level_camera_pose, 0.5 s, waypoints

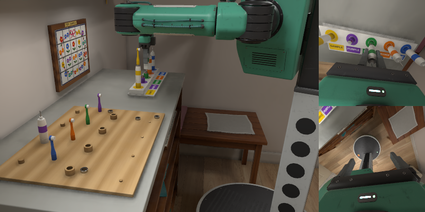R 312 90 1352, 0 100 0, 53 0 85, 110. L -59 309 1356, 1 100 0, 17 0 99, 23. Base. Camera 426, 1 38 93, 100 -2 0
R578522588500600500553500585110 L485577589501600500517500599023 B500500500

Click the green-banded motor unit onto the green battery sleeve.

L485578589500600500517500599000
